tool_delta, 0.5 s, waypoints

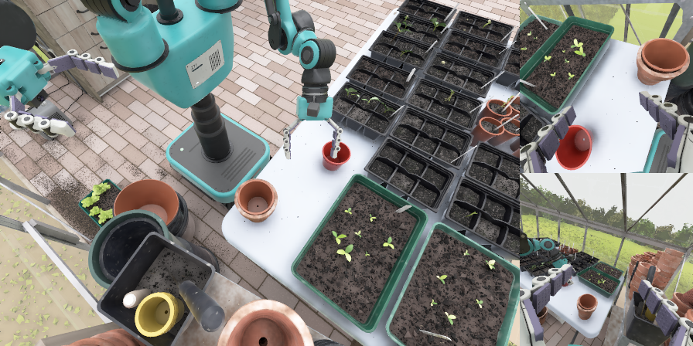R -265 279 284, 96 13 -23, -23 -3 -97, 116. L 127 585 361, 1 80 -60, -100 0 -1, 112. Camera 1493, -2 88 47, 100 2 0

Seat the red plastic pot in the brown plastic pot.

R500500500500500500500 L432402485508499490497
